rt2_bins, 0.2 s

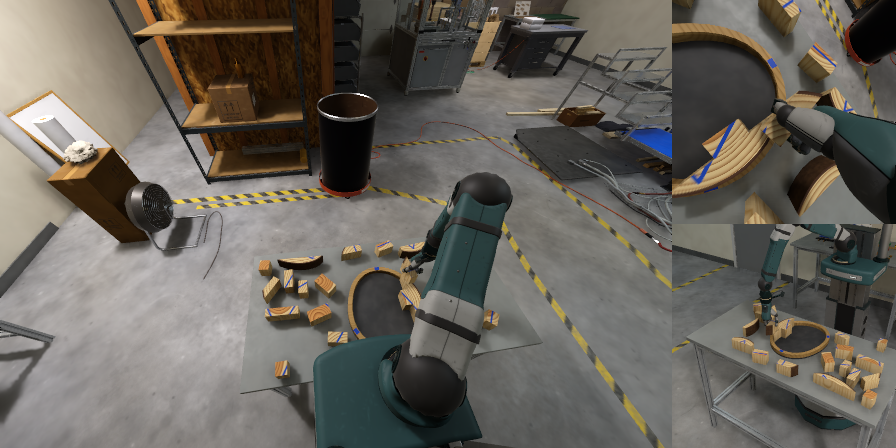R 415 -239 113, -59 -12 -80, 78 15 -60, 0, tips 66 84 79, 23 52 77, 5 52 80. Base. Camera 17 163 976, 65 -8 -76, -12 -99 0

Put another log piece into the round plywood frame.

0 116 137 128 128 128 92 255 128 128 128 128 128 128 128 128 128 128 128 128
